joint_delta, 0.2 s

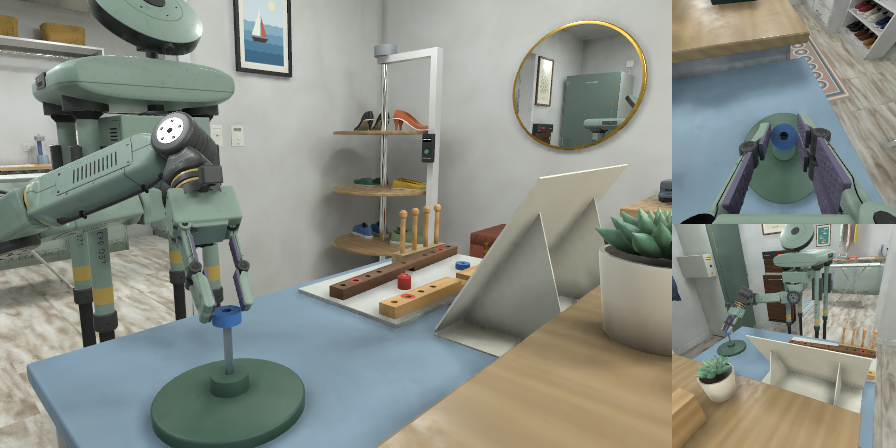R joints 74 85 -68 118 -120 84 51, 790 -164 134, 69 -14 -71, -20 -98 0, 33. Torso joints 592. Base. Camera 1254 -393 315, -74 64 -19, 65 76 0

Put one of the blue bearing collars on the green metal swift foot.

R504488485507484492503468 B500500500
